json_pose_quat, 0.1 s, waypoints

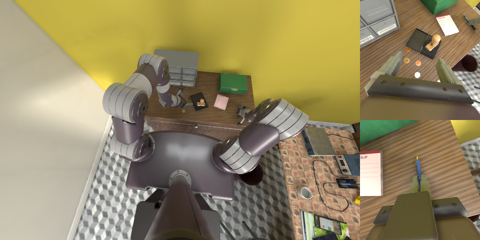R 463 -427 18, 58 -10 -81, -16 -99 1, 9. L 445 9 131, 50 -50 -71, -71 -70 0, 89. Camera -2 6 884, 36 4 -93, 11 -99 0
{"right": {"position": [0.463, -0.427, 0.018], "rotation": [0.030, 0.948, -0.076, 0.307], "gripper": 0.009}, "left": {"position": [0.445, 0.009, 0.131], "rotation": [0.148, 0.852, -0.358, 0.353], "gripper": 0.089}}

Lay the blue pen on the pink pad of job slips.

{"right": {"position": [0.463, -0.427, 0.016], "rotation": [0.026, 0.949, -0.076, 0.306], "gripper": 0.000}, "left": {"position": [0.440, 0.044, 0.134], "rotation": [0.149, 0.852, -0.359, 0.351], "gripper": 0.094}}
